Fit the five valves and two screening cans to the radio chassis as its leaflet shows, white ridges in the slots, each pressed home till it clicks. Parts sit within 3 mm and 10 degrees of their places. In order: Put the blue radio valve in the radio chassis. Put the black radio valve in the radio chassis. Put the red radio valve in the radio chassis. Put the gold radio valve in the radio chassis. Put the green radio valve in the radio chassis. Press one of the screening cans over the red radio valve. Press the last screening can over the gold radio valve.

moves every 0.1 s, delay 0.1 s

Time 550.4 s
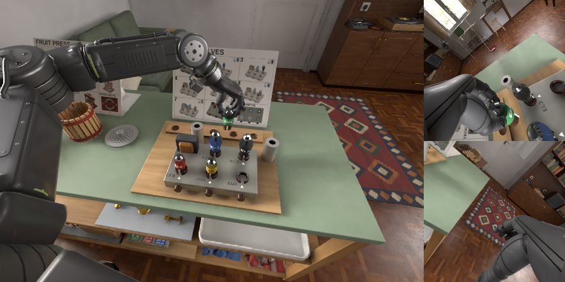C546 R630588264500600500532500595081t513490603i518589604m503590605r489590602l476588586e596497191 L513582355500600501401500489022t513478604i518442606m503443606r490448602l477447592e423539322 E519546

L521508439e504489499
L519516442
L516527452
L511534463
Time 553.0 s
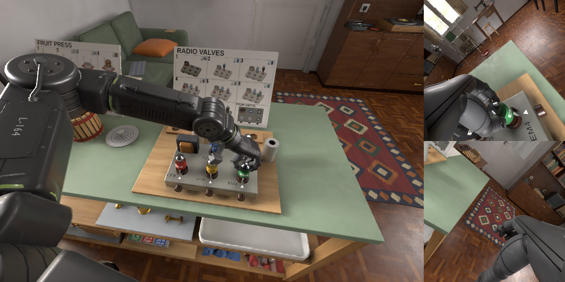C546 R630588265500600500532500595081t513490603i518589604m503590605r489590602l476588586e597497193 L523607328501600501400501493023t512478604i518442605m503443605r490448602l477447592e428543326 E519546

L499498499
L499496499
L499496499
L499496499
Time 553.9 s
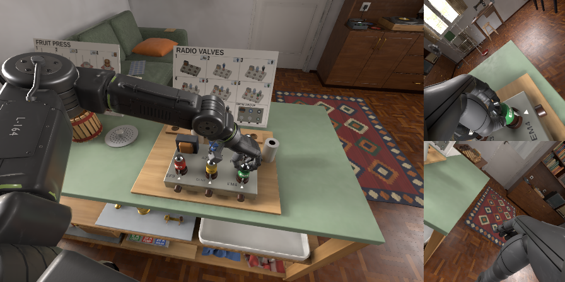C546 R630588264500600500532500595081t513490603i518589604m503590605r489590602l476588586e597497191 L523606327500600500400500493022t512477604i518442605m503442606r490448602l477447592e428543325 E519546

Lt500501500i500499500m500499500r500499500l500499500
Lt500501500i500499500m500499500r500498500l500498500
L499502499t500501500i500498500m500498500r500497500l500497500
L499494499t500501500i500498500m500497500r500497500l500497500
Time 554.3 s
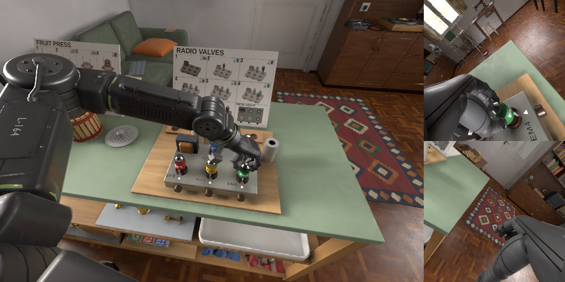C546 R630588265500600500532500595081t513490603i518589604m503590605r489590602l476588586e597497192 L523606328500600500400500493027t512480604i518440605m503441606r490447602l476446592e428543325 E519546

L499484500t500506500i500494500m500494500r500493500l500493500
L503470503t501513500i500489500m501490500r500486500l500486500e502485498
L508461508t501504500i500497500m501499500r500492500l500492500e506481498
L519460520500501500500t501505500i500495500m500496499r500491500l501491499e518484502
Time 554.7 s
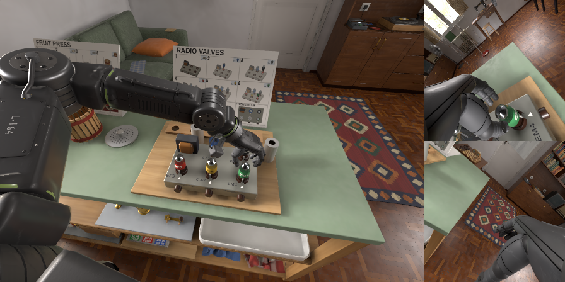C546 R630588264500600500532500595081t513490603i518589604m503590605r489590602l476588586e597497191 L524600328500600500400500493042t512487604i518432605m503433606r490437603l476435592e427541324 E519546

L529466531500502500500t500507500i500492500m500493499r500490500l501492500e530491506
L538476540t500511500i500489500m500489500r500488500l501490499
L542487544500502500500i500494500
L542501545l500496499
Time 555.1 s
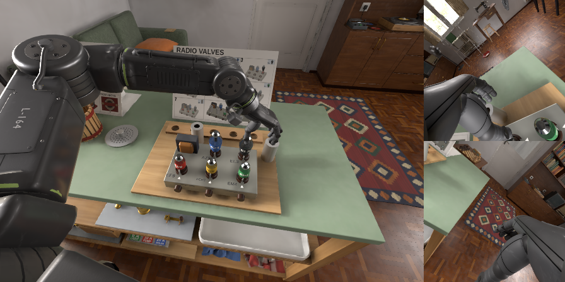C546 R630588265500600500532500595081t513490603i518589604m503590605r489590602l476588586e596497191 L534589339500600499400500495058t512495604i518423605m503425605r489425603l477424591e436536326 E519546

L540514543501502499500t500501500
L532528534e543525504
L522538525e533526502
L511537514
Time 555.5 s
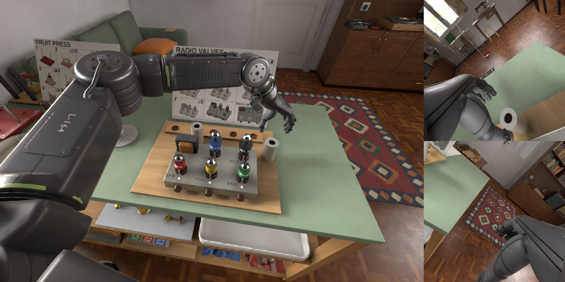C546 R630588264500600500532500595081t513490603i518589604m503590605r489590602l476588586e596497191 L547594353500600499400500498062t512498604i518423605m504423605r489423602l477422590e453543329 E519546

L504531507
L500519502
L499509500501500500500
hold
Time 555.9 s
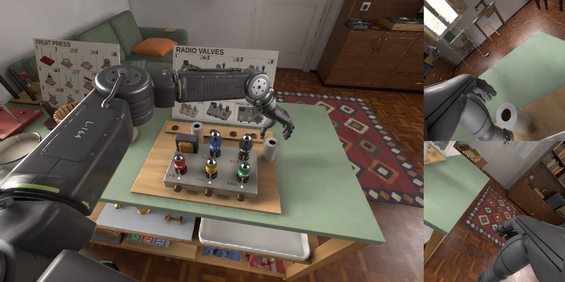C546 R630588264500600500532500595081t513490603i518589604m503590605r489590602l476588586e596497191 L550604356500600500400500498062t512498604i518423605m504423605r489423602l477422590e458550329 E519546

hold
hold
L499504499
L499510500
L499517500
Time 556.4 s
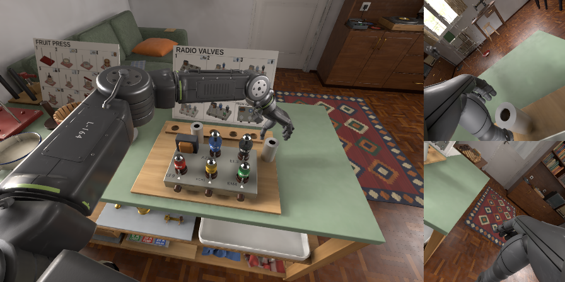C546 R630588264500600500532500595081t513490603i518589604m503590605r489590602l476588586e596497191 L550604356500600500400500498062t512498604i518423605m504423605r489423602l477422590e459550329 E519546

L498522499t500496500i500503500m500503500r500502500l500506501
L498521499t500494500i500505500m500505500r500504500l500508501
L498517499t500494500i500505500r500504500l500507501
L499510499t500495500i500505500m500505500r500504500l500506500
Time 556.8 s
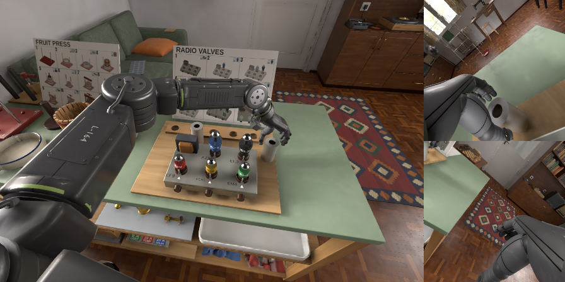C546 R630588264500600500532500595081t513490603i518589604m503590605r489590602l476588586e596497191 L550611356500600500400500498057t512495604i518425605m504426606r490424602l477427591e459554329 E519546

Lt500495500i500505500m500505500r500504500l500506500
Lt500495500i500505500m500505500r500505500
Lt500496500i500505500m500505500r500505500l500505500
Lt500496500i500505500m500505500r500505500l500505500
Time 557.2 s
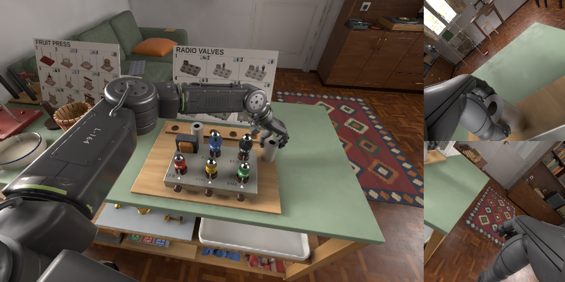C546 R630588264500600500532500595081t513490603i518589604m503590605r489590602l476588586e596497191 L550614356500600500400500498044t512489604i518432605m504432606r490430602l477434592e459556329 E519546

Lt500500501i500505500m500505500r500505500l500505500
Li500501500m500501500r500506500l500502500
Lt501482497i500508499m500504499r500506500l500499500
Lt503463488i499516496m500508497
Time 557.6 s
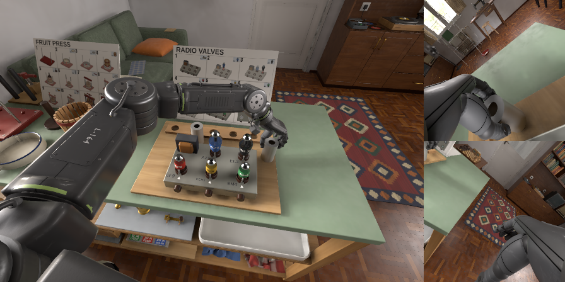C546 R630588264500600500532500595081t513490603i518589604m503590605r489590602l476588586e596497191 L550614356500600500400500498041t512489605i518435605m504436606r490436602l477440592e459556329 E519546

L499498500t505454479i499524493m500513496
L499491499t505457481i499525493
L498481499t505458480i499529491m501518495r500503500l500503500e499489501
L497467499i499530491e496481500
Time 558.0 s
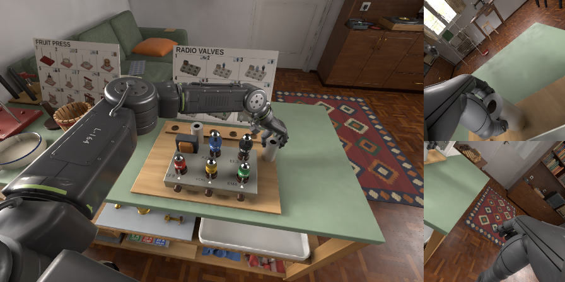C546 R630588264500600500532500595081t513490603i518589604m503590605r489590602l476588586e596497191 L550613356500600500400500498036t512483604i518433605m503434606r490440602l477438592e459555329 E519546

L496454499500501500500e494475499
L493443498e493470499
L488438496500502500500
L480437494
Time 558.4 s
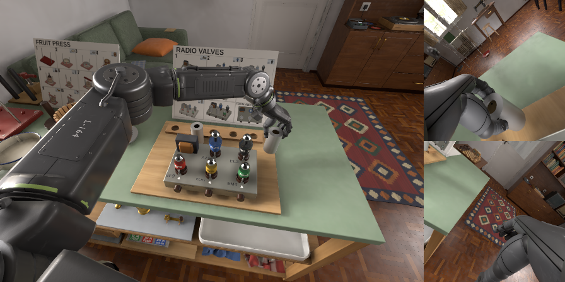C546 R630588264500600500532500595081t513490603i518589604m503590605r489590602l476588586e596497191 L549599356500600500400500498036t512483604i518434605m503434606r490443602l477441592e457547329 E519546

L473439491500502500500
L463446489499502500500e465474494
L454455486499502500500
L445468484499502500500
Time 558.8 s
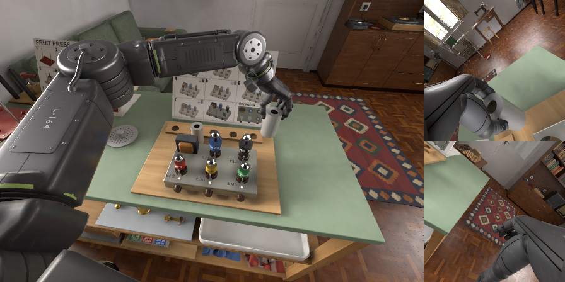C546 R630588264500600500532500595081t513490603i518589604m503590605r489590602l476588586e596497191 L541579354500600501400500500036t512483604i518434605m503434606r490443602l477441592e448537328 E519546

L438480482499502500500
L435493481499502500500
L434503481499502501500e440507481
L435509481499502501500e442510477
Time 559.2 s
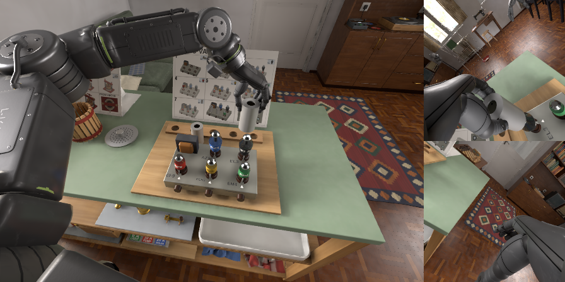C546 R630588264500600500532500595081t513490603i518589604m503590605r489590602l476588586e597497191 L521570348501600500400501502036t512483604i518434605m503434606r490443602l477441592e429535324 E519546

L435512481499502501500e445513474
L436515481499502501500e446517470
L436516481499502501500e448518466
L440517482
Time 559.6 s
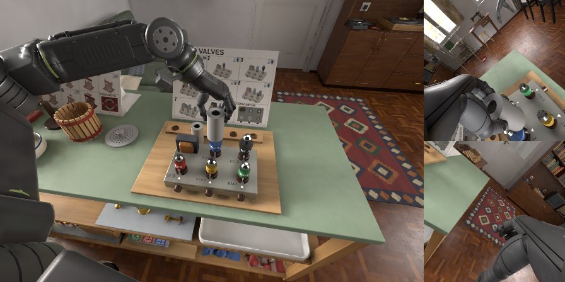C546 R630588264500600500532500595081t513490603i518589604m503590605r489590602l476588586e597497191 L499574342500600501400500504036t512483604i518434605m503434606r490443602l477441592e409539315 E519546

L445517483499502500500
L458516487
L470514490
L484509494
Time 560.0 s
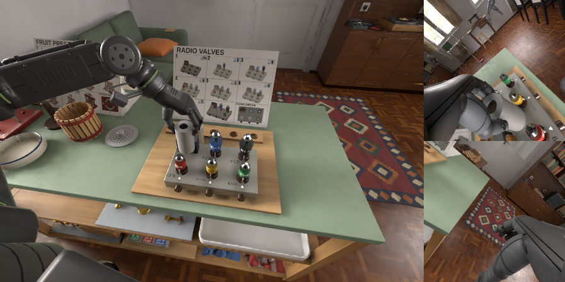C546 R630588265500600500532500595081t513490603i518589604m503590605r489590602l476588586e597497191 L480579336501600500400501506036t512483604i518434605m503434606r490443602l477441592e394545303 E519546

L493504497500500501500
L498501499
hold
hold
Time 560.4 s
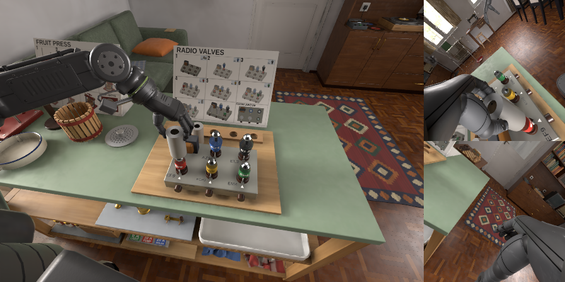C546 R630588265500600500532500595081t513490603i518589604m503590605r489590602l476588586e597497192 L476582335500600500400500506036t512483604i518434605m503434606r490443602l477441592e391547299 E519546

L499506499
L498513500
L498522500
L499527499
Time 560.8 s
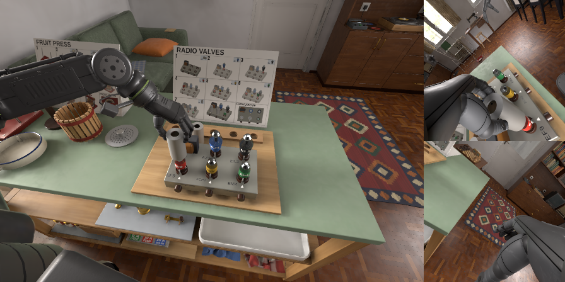C546 R630588265500600500532500595081t513490603i518589604m503590605r489590602l476588586e597497192 L476585335500600500400500506036t512483604i518434605m503434606r490443602l477441592e391547299 E519546

L499530499
L499530499
L499527499
L500522499
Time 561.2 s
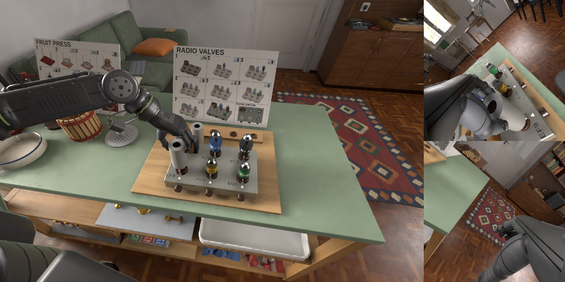C546 R630588265500600500532500595081t513490603i518589604m503590605r489590602l476588586e597497192 L476595335500600500400500507036t512483604i518434605m503434606r490443602l477441592e391550299 E519546

L500517499
L499514499
L499511499
L499510499
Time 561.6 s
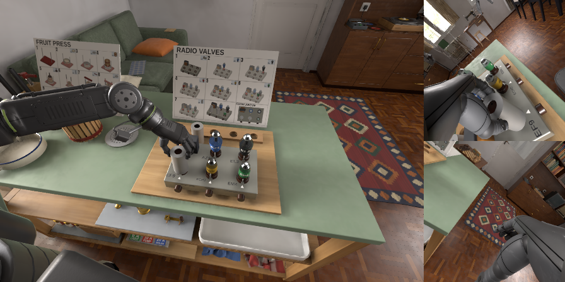C546 R630588265500600500532500595081t513490603i518589604m503590605r489590602l476588586e597497192 L476602335500600500400500507036t512483604i518434605m503434606r490443602l477441592e391552299 E519546

L500509499
L500509500
L499511499
L499513500
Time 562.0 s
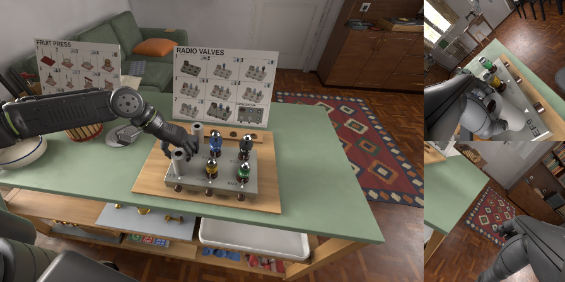C546 R630588265500600500532500595081t513490603i518589604m503590605r489590602l476588586e597497192 L476604336501600500400501506036t512483604i518434605m503434606r490443602l477441592e391553300 E519546

L499513500t506458479i499528492m500517495
hold
L498512500
hold
hold
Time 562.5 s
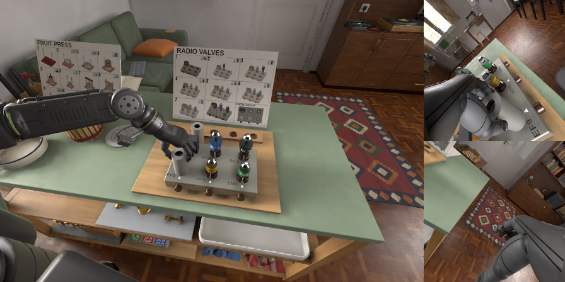C545 R630588265500600500532500595081t513490603i518589604m503590605r489590602l476588586e597497193 L476604336501600501400501506036t512483604i517434605m502435605r490443602l477441592e391553301 E519546

L498506500
L498501500
L499498500e501496500
L499495500e501496500
Le502495501
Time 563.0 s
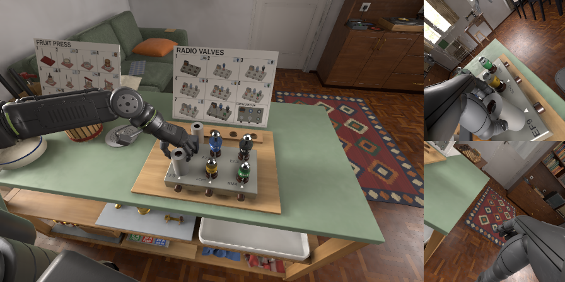C546 R630588265500600500532500595081t513490603i518589604m503590605r489590602l476588586e597497192 L476604335501600500400501507036t512483604i517434605m502435605r490443602l477441592e391553299 E519546

hold
hold
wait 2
L499499499t502476493i500515497m501509498
L499501499t499500500i500501500m500501500
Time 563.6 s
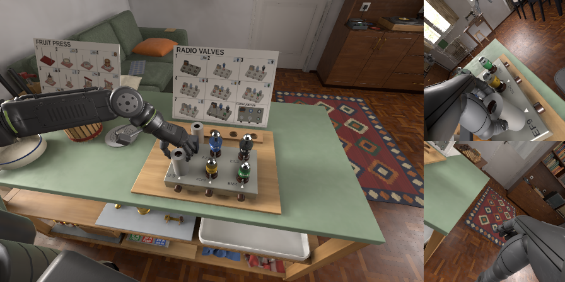C546 R630588264500600500532500595081t513490603i518589604m503590605r489590602l476588586e597497191 L476604335500600500400500507036t512483604i518434605m502435606r490443602l477441592e391551299 E519546

Lt500501500i500499500m500499500r500499500l500499500
Lt500501500i500498500m500499500r500498500l500498500
L499501500t500501500i500498500m500498500r500497500l500497500
Lt500502500i500498500m500498500r500496500l500496500
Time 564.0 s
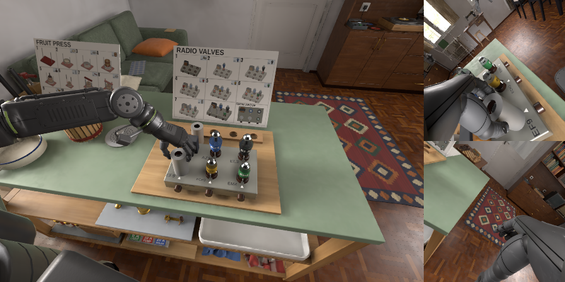C546 R630588265500600500532500595081t513490603i518589604m503590605r489590602l476588586e597497192 L476604335500600500400500506041t512486604i518431605m502432606r490441603l477440592e391552299 E519546

Lt500510500i500492500m500492500r500488500l500488500
L500499499t501513500i500488500m501488500r500484500l500484499
L500493499m501491500r500486500
L500484499i500496500m501497499
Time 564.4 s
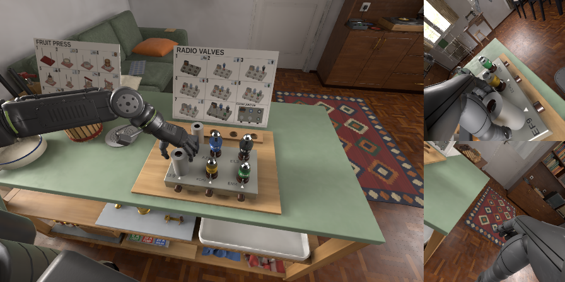C546 R630588265500600500532500595081t513490603i518589604m503590605r489590602l476588586e597497192 L476604335500600500400500506061t512495604i518421606m503423606r489428603l476425591e391552299 E519546

L501473503t500501500i500502500m500502499
L502467510i500504500
L506472526i500504500m500501500
L511483541
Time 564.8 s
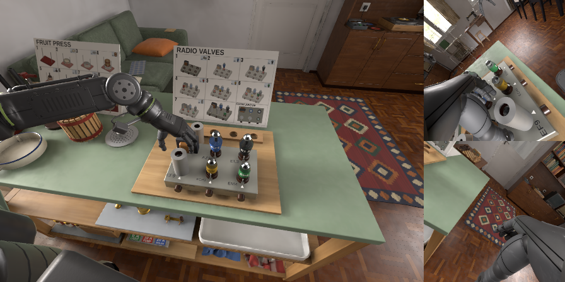C546 R630588265500600500532500595081t513490603i518589604m503590605r489590602l476588586e597497192 L476595338500600500400500506063t513498604i518422605m503423605r489423603l477422591e391550300 E519546

L514497552
L515508556e535498533
L515515555e537502532
L514518554e539505530
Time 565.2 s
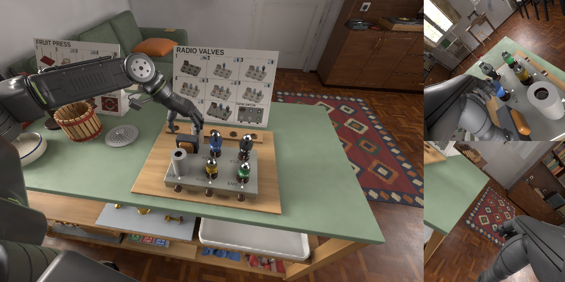C546 R630588265500600500532500595081t513490603i518589604m503590605r489590602l476588586e597497191 L481594355500600499400500507062t513498604i518423605m503423605r489423603l477422591e400549310 E519546

L513520549e539508527
L511521543e537509523
L508519532
L505516522
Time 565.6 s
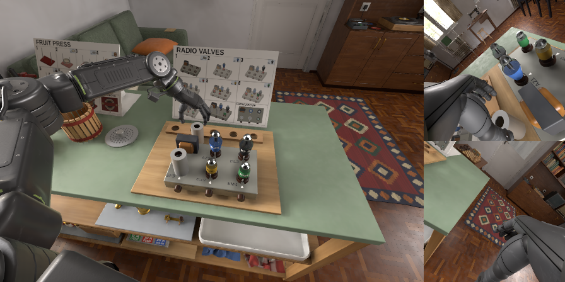C546 R630588264500600500532500595081t513490603i518589604m503590605r489590602l476588586e597497191 L485601372500600499400500507062t513498604i518423605m503423605r489423603l477422591e414551319 E519546

L502510511
hold
hold
hold
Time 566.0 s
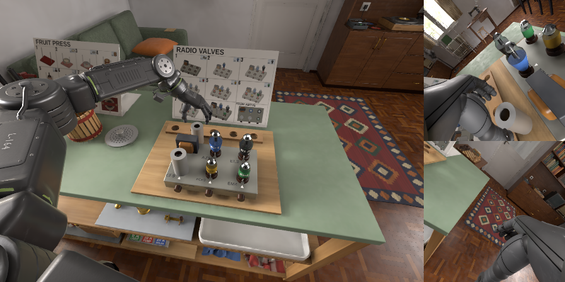C546 R630588264500600500532500595081t513490603i518589604m503590605r489590602l476588586e596497191 L486604376500600500400500507062t513498604i518423605m503423605r489423603l477422591e419553322 E519546

L500505500
L500510500
L500517500
L500522499t500496500i500502500m500503500r500501500l500506501
L500521499t500494500i500504500m500505500r500504500l500508501
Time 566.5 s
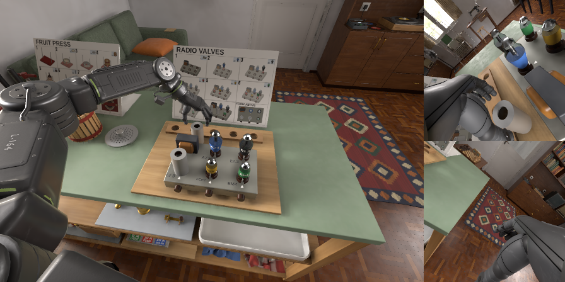C546 R630588264500600500532500595081t513490603i518589604m503590605r489590602l476588586e597497191 L486607377500600500400500506062t513498604i518423605m503423605r489423603l477422591e419554322 E519546

L499517499i500504500m500505500l500507501
L499510499t500495500i500504500m500505500r500504500l500505500
Lt500495500i500504500m500505500r500504500l500505500
Lt500495500i500505500m500505500r500504500
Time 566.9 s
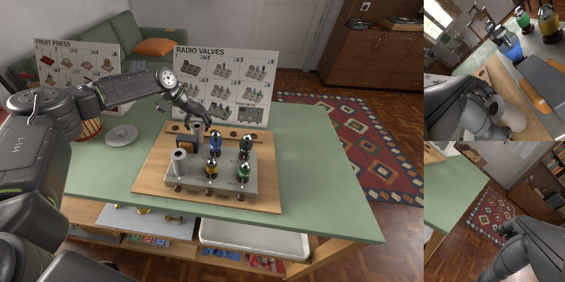C546 R630588264500600500532500595081t513490603i518589604m503590605r489590602l476588586e597497191 L486614377500600500400500506051t513492604i518428605m503429605r490427603l477431592e420557322 E519546

Lt500495500i500505500m500505500r500504500l500505500
Lt500496500i500505500m500505500r500505500l500505500
Lt500496500i500505500m500505500r500505500l500505500
Lt499500500i500501500m500501500r500506499l500501500
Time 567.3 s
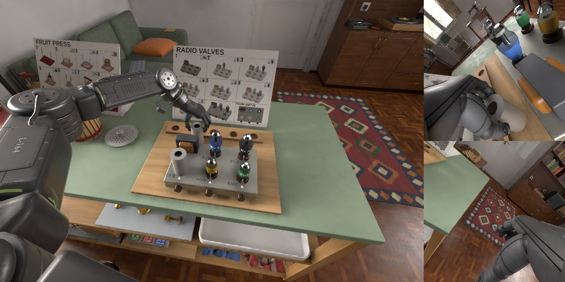C546 R630588264500600500532500595081t513490603i518589604m503590605r489590602l476588586e597497191 L486614377500600500400500506041t513488604i518433606m503434605r490432603l477437592e420557322 E519546

Lt501482497i499508499m500504499r500505499l500499500
Lt503465489i499517496m500508497
L500498499t505455480i499524493m500513496r500502500
L500492499t505458481i499525493
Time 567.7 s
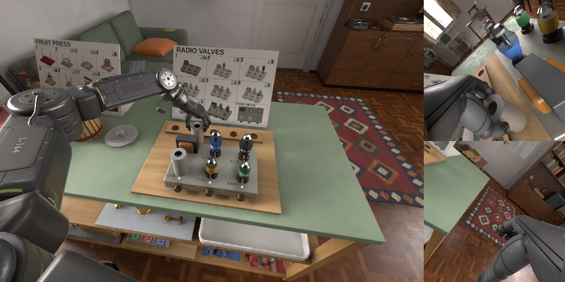C546 R630588264500600500532500595081t513490603i518589604m503590605r489590602l476588586e597497191 L486614377500600500400500506038t513485604i518434606m503435605r490438602l477438592e420557322 E519546

L500484499t505458480i499529491m501517495r500503500l500502500
L500471498t504462483i499528492e498485500
L500460496t503469489i500523495m502514497e497480499
L501449492t502470490i500522495e494477497
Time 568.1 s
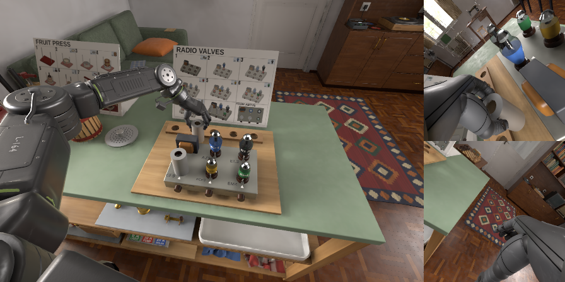C546 R630588264500600500532500595081t513490603i518589604m503590605r489590602l476588586e597497191 L486609376500600500400500506036t513483604i517433605m502434605r490441602l476439592e419555322 E519546

L502444488e494475496
L505442481t503468488i498523494m501514496
L507445473t504463485i498525494m501515496
L510452464t505459481i498527492m501516495
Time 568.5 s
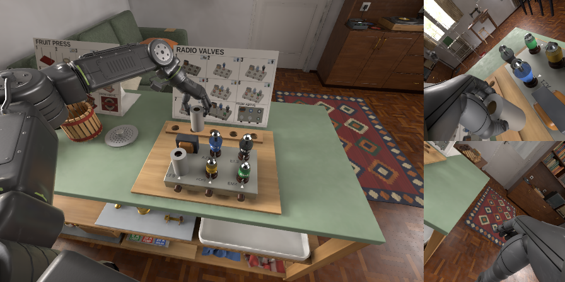C546 R630588264500600500532500595081t513490603i518589604m503590605r489590602l476588586e596497191 L487591373500600500400500506037t512484604i519434605m503434606r490441602l476440592e417546320 E519546

L512460456t505458480i498528492m501517495
L514471448
L515481443
L516491440e487491490
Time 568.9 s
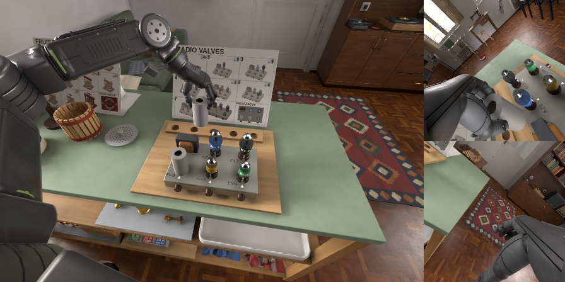C546 R630587264500600500532500595081t513490603i518589604m503590605r489590602l476588586e596497191 L492576359500600501400500506036t513483604i518434605m502434606r490441602l476440592e411540317 E519546

L516498441
L515507446
L512516454
L508520468
